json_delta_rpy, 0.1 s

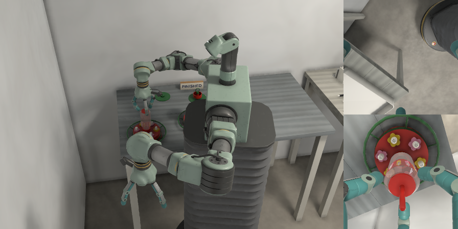R 431 -264 180, 0 0 -100, 68 74 0, 56, tips 0 -36 146, 36 13 146, -26 21 145. L 304 422 317, 0 0 -100, 0 -100 0, 142, tips 0 82 147, 71 -41 147, -71 -41 147. Base. Camera 95 1287 1352, 10 -79 -61, -99 -11 -2

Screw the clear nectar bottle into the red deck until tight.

{"right": {"position": {"x": -1.2, "y": -7.7, "z": 14.2}, "rotation": {"roll": 0.0, "pitch": 0.0, "yaw": 0.5}, "grip": 0.48, "thumb": {"thumb_x": 0.0, "thumb_y": 0.1, "thumb_z": 1.0}, "index": {"index_x": -2.5, "index_y": 0.2, "index_z": 1.0}, "middle": {"middle_x": -0.5, "middle_y": -1.6, "middle_z": 1.0}}, "left": {"position": {"x": -0.1, "y": 0.3, "z": -0.1}}}
